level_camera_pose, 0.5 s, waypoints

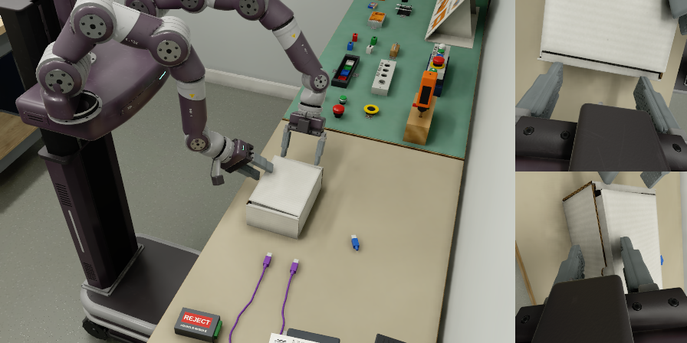R 10 978 1102, 76 64 12, 65 -72 -26, 47. L 121 977 1162, -17 89 -42, -93 0 36, 89. Base. Camera 1059, 0 66 75, 100 0 0
R502745526576564512565428474047 L530744541483589458407500536089 B500500500

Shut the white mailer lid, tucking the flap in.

R503748526575565512565429474047 L530746541484590459407500536090
